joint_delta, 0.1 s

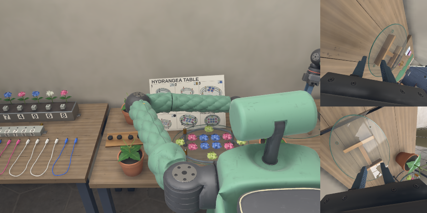R joints 95 60 -94 89 -68 96 -47, 784 -431 201, -27 24 -93, -93 18 32, 38. L joints 88 24 -102 104 73 -35 106, 743 -183 79, 21 -65 -73, 22 -70 68, 39. Torso joints 587. Camera -555 257 1168, 80 5 -59, 1 -100 -7

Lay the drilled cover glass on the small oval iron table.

R501497494455534507546500 L500500500500501500500500 T499
